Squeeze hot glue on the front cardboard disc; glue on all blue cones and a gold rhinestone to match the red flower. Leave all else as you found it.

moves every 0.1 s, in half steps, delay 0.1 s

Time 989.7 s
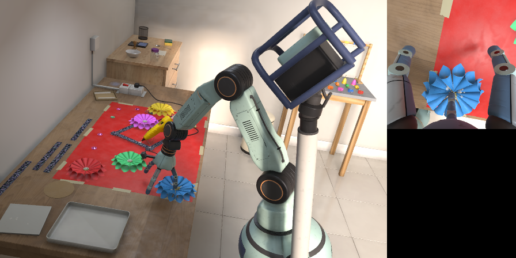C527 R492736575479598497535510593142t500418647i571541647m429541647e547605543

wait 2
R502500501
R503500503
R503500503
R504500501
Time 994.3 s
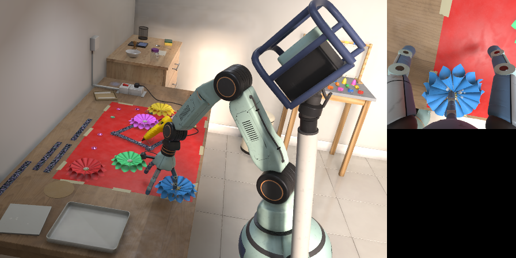C527 R492736575480598497535510593142t500418647i571541647m430540647e546606543

hold
Rm497502499
R500500500m497502498
R500494500
R496484499m498501499
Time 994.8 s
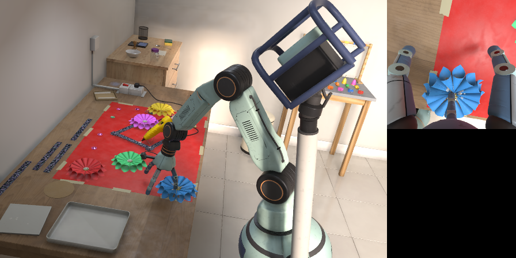C527 R492736575480598497535510593142t500418647i571541647m428542646e547605543

R486464497m500500501
R476448495m501499501
R472446495
R470452494
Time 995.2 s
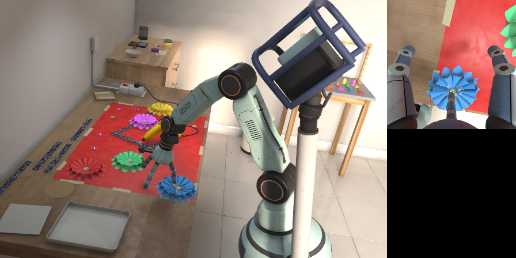C527 R488726574480598497535510593142t500418647i571541647m428541647e550602540

R476468495
R488484497
R496492500
hold
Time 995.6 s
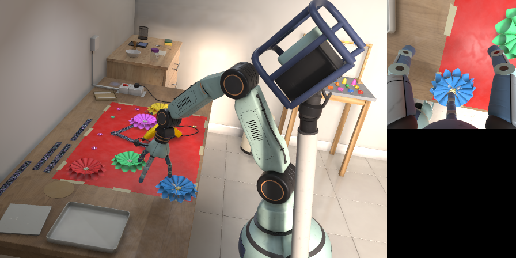C527 R484721574480598497535510593142t500418647i571541647m429541647e551602538

hold
hold
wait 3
R502508501
R508516501
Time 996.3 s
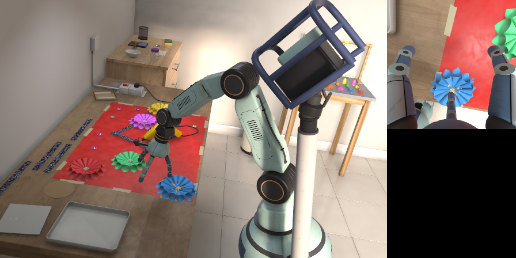C527 R485722574480598497535510593142t500418647i571541647m429541647e551602539

R516530502
R525540503
R525548503
R520546504
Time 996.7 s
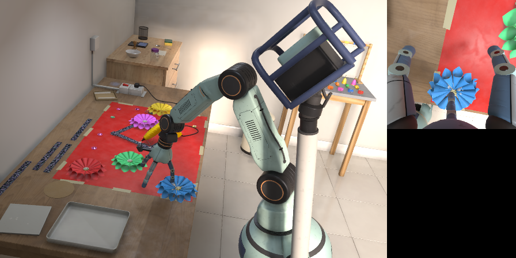C527 R489730574480598497535510593142t500418647i571541647m429541647e548604541

R513534501
R504520500
R500508500
hold
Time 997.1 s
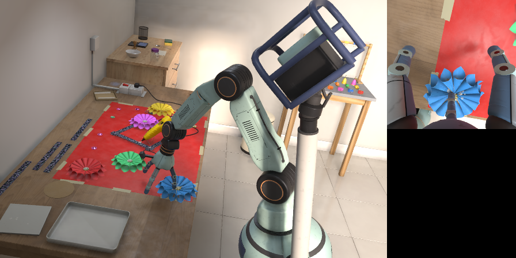C527 R491735574480598497535510593142t500418647i571541647m429541647e546606543

R500500500
hold
hold
R500502500
hold
R500502500
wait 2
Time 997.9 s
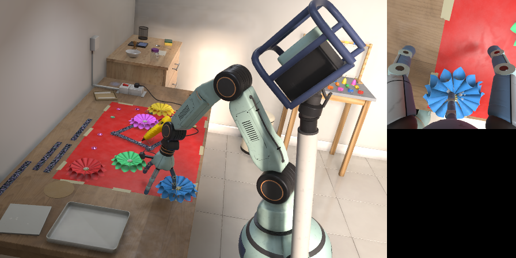C527 R491736574480598497535510593142t500418647i571541647m429541647e546606543

hold
R500502500
hold
hold
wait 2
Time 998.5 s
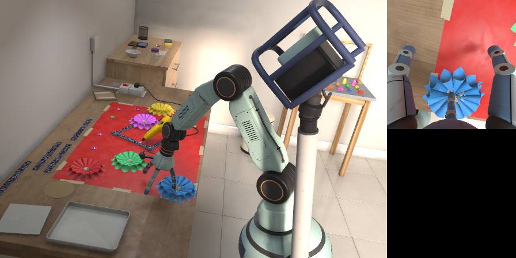C527 R491736574480598497535510593142t500418647i571541647m429541647e546606543

hold
R500502500
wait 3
R502502501
R506502502
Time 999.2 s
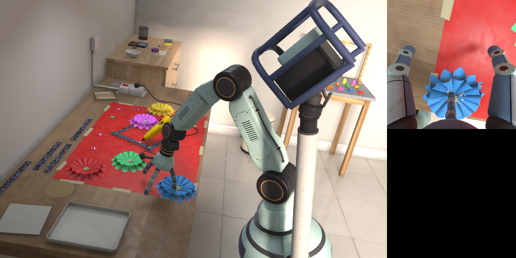C527 R491736574480598497535510593142t500418647i571541647m429541647e546606543

Rm501500500
hold
hold
hold
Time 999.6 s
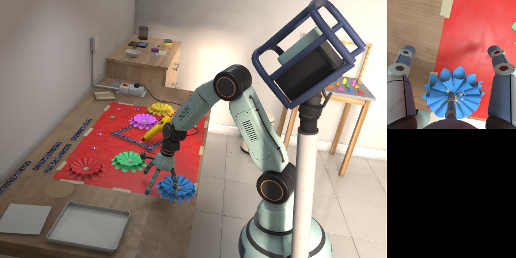C527 R491736575480598497535510593142t500418647i571541647m429541647e546606543

hold
R502500501
R504502501
hold
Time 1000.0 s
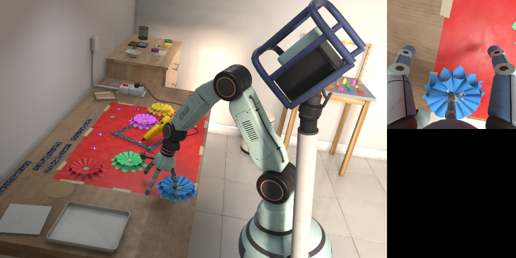C527 R492737575480598497535510593142t500418647i571541647m430541647e546606543

hold
hold
R503500503
Rm499500500
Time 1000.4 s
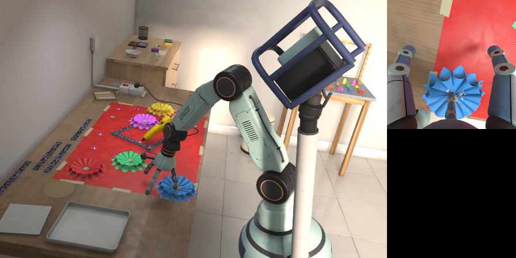C527 R492737575480598497535510593142t500418647i571541647m430541647e546606543

R504502501
hold
R500500500
hold
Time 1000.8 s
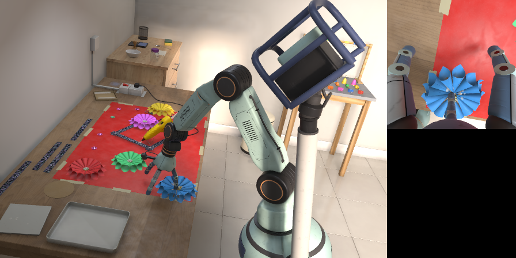C527 R493737575480598497535510593142t500418647i571541647m429541647e546606544

hold
hold
hold
R504500501
R506500502
